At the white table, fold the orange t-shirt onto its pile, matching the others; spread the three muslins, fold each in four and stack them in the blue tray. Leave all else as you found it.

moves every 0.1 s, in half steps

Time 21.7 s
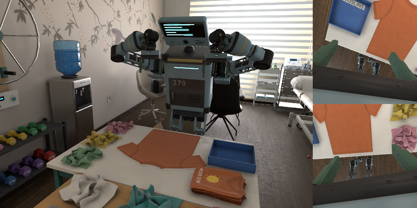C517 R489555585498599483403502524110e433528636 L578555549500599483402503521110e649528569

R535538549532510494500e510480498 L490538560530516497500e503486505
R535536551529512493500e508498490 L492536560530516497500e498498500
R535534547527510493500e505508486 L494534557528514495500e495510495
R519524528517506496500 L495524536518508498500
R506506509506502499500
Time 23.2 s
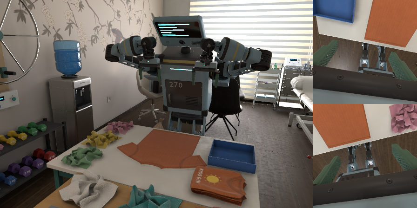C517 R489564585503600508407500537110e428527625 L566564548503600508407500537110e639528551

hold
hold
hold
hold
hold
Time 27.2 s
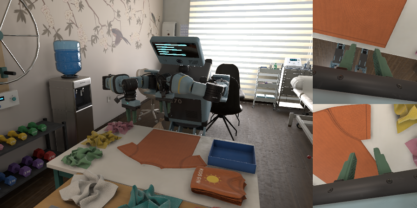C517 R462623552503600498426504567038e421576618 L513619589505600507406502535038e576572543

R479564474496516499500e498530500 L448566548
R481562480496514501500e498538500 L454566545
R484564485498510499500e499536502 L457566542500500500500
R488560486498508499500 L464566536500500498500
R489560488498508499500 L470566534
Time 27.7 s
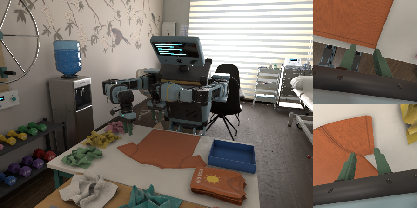C517 R458640548504600496434506575038e420584618 L501637601507600506406504535038e561580551

R492560492498508499500 L477568531500500498500
R492554494498506499500 L482564525
R495546495498506499500 L485558520
R497540497 L488550517498500500500
R500524498500502498500 L492528510
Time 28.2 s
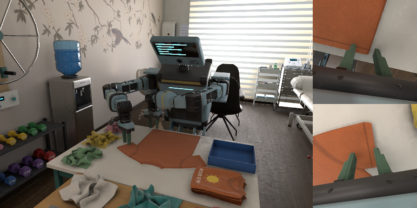C517 R456653547505600494438507578038e421591618 L496653607508600505406505535038e554590557

L497508503500500500500
hold
hold
R499504502 L502506501
R497510505 L502510501
R495516505 L504514501
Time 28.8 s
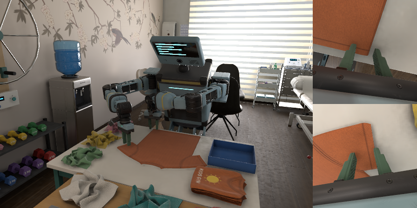C517 R456654547505600494438508578038e421592619 L497654607508600505406505535038e553591557

R493516506 L504516501
R495516505500502502500 L502516501
R497512505 L502512501
R499506502
R499506502
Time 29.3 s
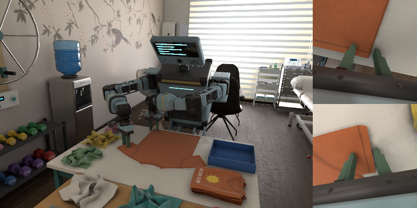C517 R455657548504600494439508579037e420593620 L497657607507600505406505535038e554592557

hold
hold
R501506498500500500489 L506508500501500498489
R505506495e502496493 L510508498
L510508498502500500496
R505506495498500499497
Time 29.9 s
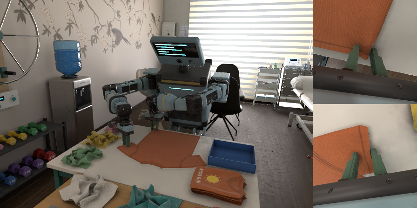C517 R455657548504600494439507579026e420593619 L498657607507600506406505535025e554593557

L501508498500500500500
hold
hold
hold
R508506492500500498490 L507508496502500500490
R509506487500500498490 L511508495
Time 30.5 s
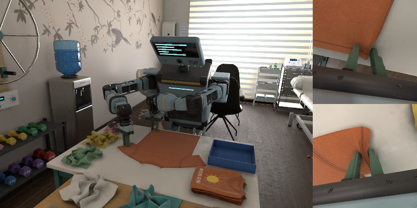C517 R455657547504600494439507579018e421593619 L499657607507600505407505535023e555593556

R508504490498500499495
L501510498500500500497
hold
hold
hold
hold
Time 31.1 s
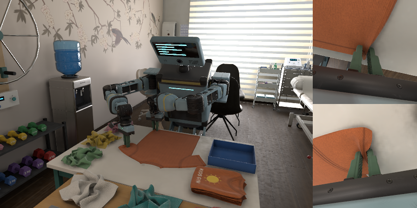C517 R456657546504600493439508578013e421593618 L500657607508600505407505535013e555593556

R501504498502500500494 L501510498500500500494
R501504498502500500494 L503510497500500500494
R501504498
R501504498500500500500 L503510497
hold
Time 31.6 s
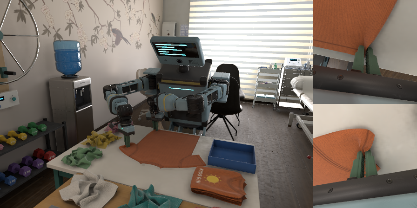C517 R457657546505600493438508578005e422593617 L500657606507600505407505535006e556593556

hold
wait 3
R500494500500496502500 L503502497502500501500
R500482500500492506500 L503496497503500503500
R504474499500490506500 L502492500504500507500
R506470499500490508500 L502488501502498508500
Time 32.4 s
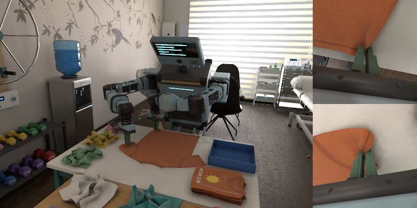C517 R457654546502600493434506575005e422591617 L500656606504600507406502535006e558593554

R508468498498488509500 L504488499502498508500
R511468495499486511500 L505488497504500509500
R516464492501486510500 L507486496505500511500
R523464492501484512500 L508486498503500512500
R529462491501482512500 L509486496503500512500
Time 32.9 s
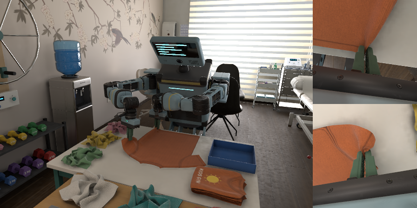C517 R461645544493599492425500566005e424586613 L502652606495599510407492535006e563592550

R534464489501482512500e523470469 L513486495505500513500
R540466486501482514500 L517486494505500513500
R546468484501480514500 L519486493505500513500
R553472481503478514500 L521488493506498515500
R556476478504478516500 L522490490506498515500
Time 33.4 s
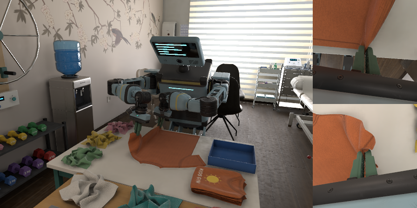C517 R472635540482598492414489550005e433580603 L507648604482597514408478533006e574593544

R561484479504480516500 L524492490506500515500
R563488478504478516500 L525494492506500515500
R564496476504478516500 L525496492504500516500
R564502476504480516500e568490458 L524498490504500516500
R561510479506480517500e571492462 L524502490506500515500
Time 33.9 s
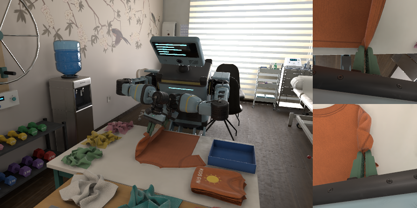C517 R489633533469595491409474532005e450577590 L513647601468593518413463532006e588596539

R559516479506478517500e572498465 L524504490506498515500
R553522481506480515500 L522506490506498515500
R548526484506482515500 L519510493505500513500
R542530485507482513500 L517512494503500514500
R538532486507482513500 L515512494503500514500
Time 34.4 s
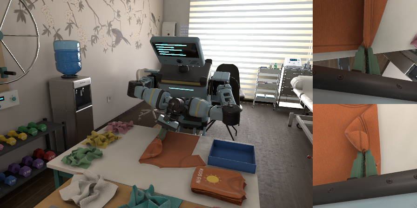C517 R503639528458590490410459512005e469579583 L519649599455586522418450529006e604602538

R531534490505484513500 L511512495505500511500e544514501
R525536492505486513500 L509512496505500511500e540510502
R518534491507486511500 L507512496503498512500e536516505
R516534496506486509500 L506510499502500510500e531520507
R510530498504488509500 L504510499502500510500e527518508
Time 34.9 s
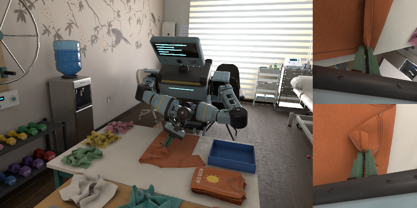C517 R509648526449585489414449497005e481584580 L522652598446580525424441527005e614607540

R506526499504490509500 L501510498502500508500
R504524499506492507500 L502510500504500507500
R502520500503494505500 L500508500503500505500
R500512500 L500504500
hold
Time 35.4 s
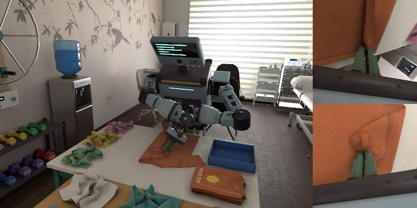C517 R510654525445583488418444490005e485587580 L522654598442577527428436525006e619610541

hold
hold
hold
R505500497502500500500 L506500499
R513500495 L511500495
R517500494 L515502494
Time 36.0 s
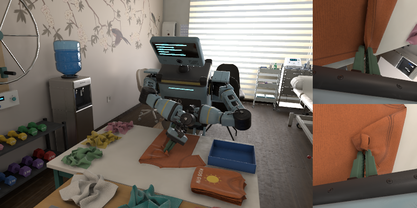C517 R511654525445583489418444489005e487588580 L523654598442577527428436525006e620609541

R516500496 L515500494
R508500498 L510500498
hold
hold
hold
R502498500500500500521 L500498500500500500521
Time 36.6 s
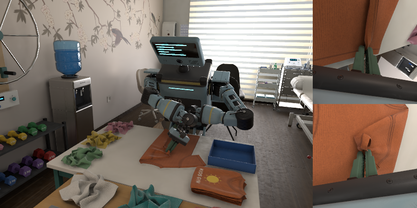C517 R513654524445583489418444489005e489588580 L525654597442577527428436525005e623609542

R502496500 L501496498
R502494500 L503494497
R502494500 L504498499
hold
L500500500
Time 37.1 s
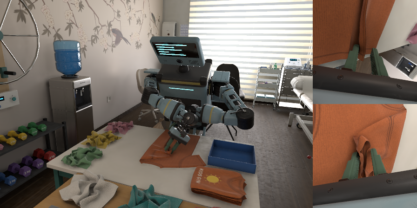C517 R514653524445583489418444489026e490587580 L526653597442577527428436525026e623608541

hold
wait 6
R510500498501500496500 L502502500498500492500
R517502496501500489500 L506502499494500485500
R524502496501502487500 L509502496493500481500
R524500498500502485500 L513502495493500479500
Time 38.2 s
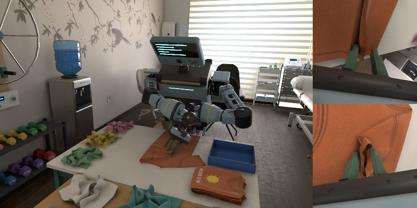C517 R517653523450586490415449489026e491588580 L527653596449582525422444527026e619605540

R527500499502502483500 L517502494492502475500
R525500500503504481500 L521502493491502473500e466462486
R525500502503504479500 L526500489491502471500
R522498507501504479500e480494501 L532498486490500469500
R517492512501506481500 L537494484493500471500
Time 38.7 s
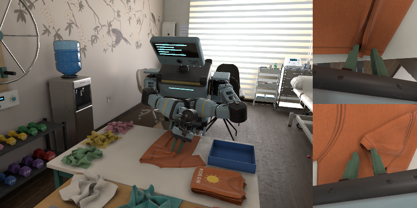C517 R524653524466594493407466492026e488588580 L533653594472594518411468532026e610596537

R512484516501508481500 L541488481494502475500
R510468522501510481500 L551474473495502481500
R507452529500514484500 L562460466496500484500
R507440535500516485500 L567450463496500484500
R506438540500514485500 L567446463496502484500e559446506
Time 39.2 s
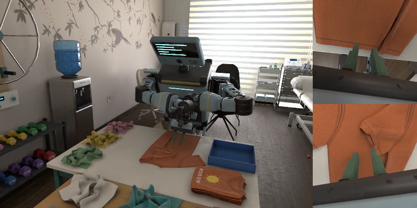C517 R527643531481598496402481502026e478585581 L548645586490599514407486533026e618585536

R499440546501516487500 L562448460495502489500e565448511
R491444548499516490500e453474510 L554452460494500493500
R483446554502516491500 L550456461493500496500
R473444558502516491500 L548454461493500496500
R466448562502516493500 L544456462493500496500
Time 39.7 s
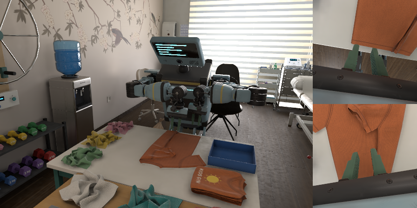C517 R524627545491600498402492517026e463578584 L564631575496600508406494535026e636575541

R460450564502516493500 L540458461493500498500
R458452562500514494500e434478533 L536462464493500498500
R458456562500512494500e439452538 L532462465495500495500
R457460560503512495500e440452542 L529466468495500495500
R459462558503510495500 L528468470495500497500
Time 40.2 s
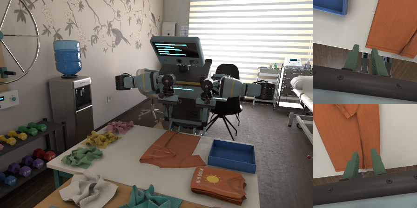C517 R513614562497600499405498530026e446569594 L573621566499600502406498535026e649570547

R464466552501508496500 L524472471496500499500
R468472543501508498500 L519476477498500499500
R480484526 L509486487
R494496508502502500500
R500500500
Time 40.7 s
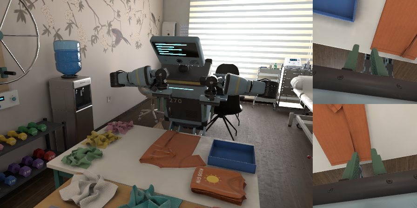C517 R506608571499600499406500535026e437567600 L577615561500600501406500535026e653568550

hold
R502500501500500500512 L500500498498500500510
R518506506502500500500 L495502481498494500500
R536510512 L488502462500490500500
R551516514504500499500 L485504448502486500500
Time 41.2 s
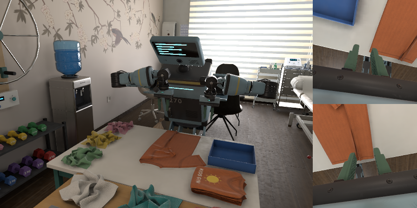C517 R510609573500600500406500535038e440567598 L576616557500600500405500531026e652569549

R558520516 L481506443500484500500
R563524519504500499500 L478512437500482500500
R567528520504500499500 L478516436500480500500e476504487
R570534517504500499500 L477520434498478500500e476502487
R572536517504500499500 L477522432498476500500e474506486
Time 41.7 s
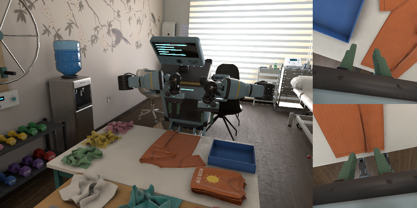C517 R528616578500600504406499535038e453570589 L570619540500600500401500514036e647570546

R572540517506500499500 L477528434498476500500e476508485
R570546515506500499500 L478532437500476500500
R569548512504500499500 L478534444500476500500
R566550510 L479538448498478500500
R564552507502500500500 L482542453498484500500
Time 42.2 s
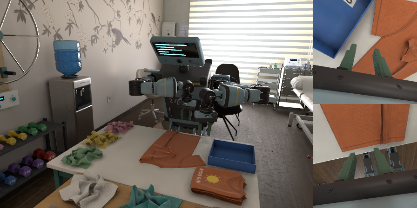C517 R547629581500600508406497535038e471576582 L564628523501600500400501491036e639574542

R559556504e559524487 L483548459498490500500
R554558503 L483556465499492502500
R548556502 L484558469500492502500
R542554502500500500500 L487558474500494500500
R537550499 L489554480498494500500
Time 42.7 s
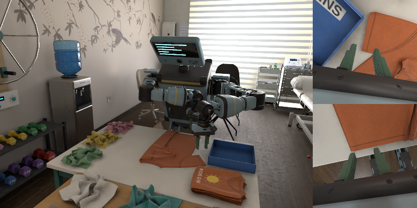C517 R561645582499600508406496535038e485584580 L560643513500600501401500483036e632581539

R532546498500500500500 L490550486498494500500e484516496
R524538498 L493542487
R514522499 L494524493500498500500
hold
hold
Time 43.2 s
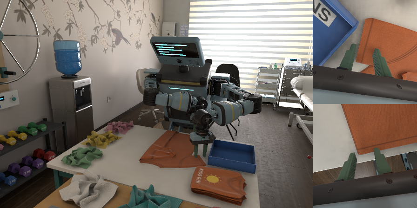C517 R566653582499600509406496535038e491589580 L559652511500600500402500480036e629585538

hold
hold
R500506498 L500506500
R501512496 L500512500499500502500
R502516493 L499518502499500504500
R502518493e505522503 L499520502
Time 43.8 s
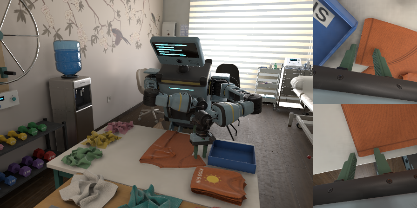C517 R567655581499600509406496535038e492590580 L558654511499600500402499480036e630586539

R502516493e503526503 L499520502500500502500
R500514494e503526503 L499516502499500502500
L500510502
L500506502
hold
hold
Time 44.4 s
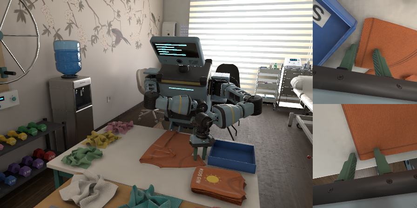C517 R567657580499600509406496535038e492595581 L558657512497600499402497480036e631587539

R496504501500500500487 L496506499502500500489
R492506502 L492506500
R492506502 L494506500
hold
hold
hold
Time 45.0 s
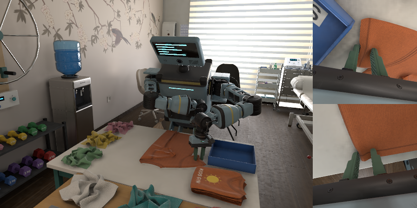C517 R566657580499600508406496535025e491595581 L557657511497600499402497480025e629587539

hold
R492506502500500500490 L496506499500500500490
R488506503500500500490 L491506498500500500490
R492506500500500500490 L494506500501500498490
hold
L500506500500502500493
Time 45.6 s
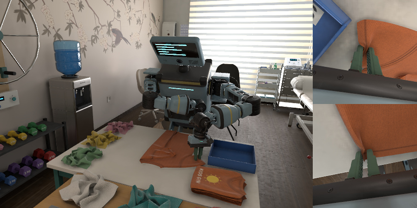C517 R565657581499600508406496535011e490595581 L556657511497600499402497480011e628588538

hold
L502508500500500498508
hold
R500506500500500500503
L502506500502500500500
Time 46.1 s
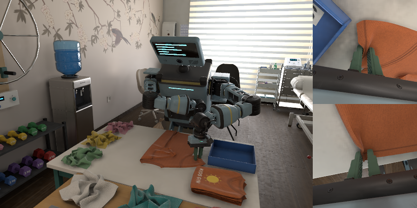C517 R565657581499600508406496535014e490595581 L556657511497600499402497480013e628588538

R498506500500500500497
hold
R498506499500500500494 L500506500500500500494
R496506501500500500494 L498506499500500500494
R494506501 L496506499500500500494
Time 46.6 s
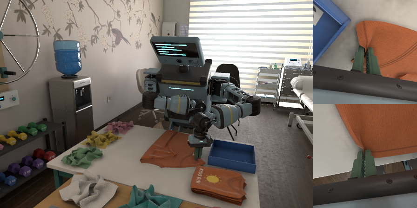C517 R564657581499600508406496535004e489595581 L555657511496600499402496480005e628588538

hold
hold
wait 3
R498500500500500498500 L500496500499504496500
R496494499499500496500 L498484500497508495500
R496490499499500494500 L496476501495510495500
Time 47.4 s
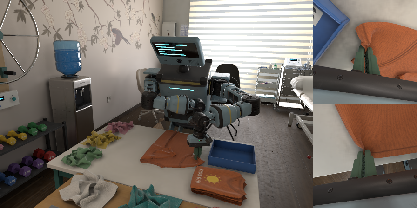C517 R564657581500600507406498535003e488595581 L555656511499600498401498483005e627587538

R498488500498502492500 L496472501495510497500
R499488502498502490500 L493470504495512495500
R495486503496500491500 L489470505494514493500
R490486502496500491500 L483468506494516493500
R490486502495500489500 L479464507494516491500e476474496
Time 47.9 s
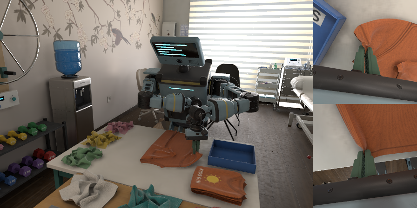C517 R562653581509600504407507535003e482594581 L552647512503600493400502495005e624582537

R488486503495500489500 L474464511494518491500e468470496
R486484503495500487500 L468464512492518492500
R485486506495500487500 L462466514491520490500
R479488507495502487500 L457470517493520487500
R477486508494502485500 L451470519493520487500
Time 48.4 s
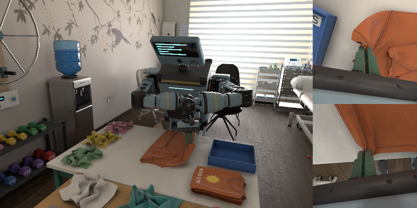C517 R558649583521598499408520535003e471594583 L543638515510598484402512513005e613576536

R475488508494500485500 L447474519493522487500
R476490510495500487500 L446480522493522487500
R475492508495500487500e449504519 L442486523493522487500e430482507
R473496509494500485500e446504522 L442494523493522487500e425484515
R473498509494500485500e447512526 L442498523494522485500
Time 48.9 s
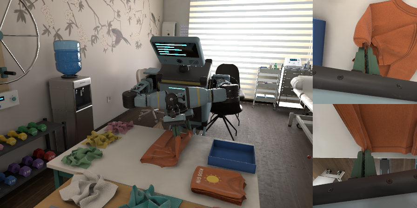C517 R552647585534594494412534534003e457596588 L528633521518595475409525531005e594571538

R476500510494502485500 L443506520494522485500
R475502508492502485500 L445512520494520485500
R477506506495500487500 L452518520494520485500
R479508505495500487500 L455522518497520486500
R483508506495500487500 L460526514497518486500
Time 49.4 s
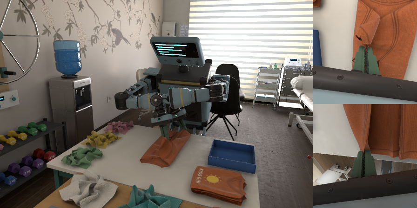C517 R545647588546588488418548532003e444601597 L513636526525591466421539547005e575573543

R485510506495500487500 L466528513497518486500
R488510503495502487500 L472530511497516486500
R490510502495502489500 L477532508497516486500
R492512502496500491500 L483532506497514488500
R494512501496500491500 L487530505498512490500
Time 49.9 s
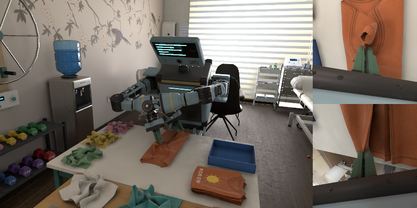C517 R542650589556581484424558530003e436607606 L506645529531586460435550557005e564578549

R497510503496500491500 L493526504498512490500
R496508501496500493500 L495524503498510490500e481510513
R498508500499500494500 L496522501498508492500e483504513
R498508500499500494500 L498518500499508494500e489510507
L500512500e495506503
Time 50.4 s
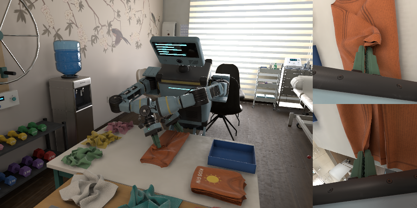C517 R541653589561577482428564528003e432611611 L505651529534583455445556561004e559581552

R502502500 Le496502501
L500498500500500500500
L500500500
hold
hold
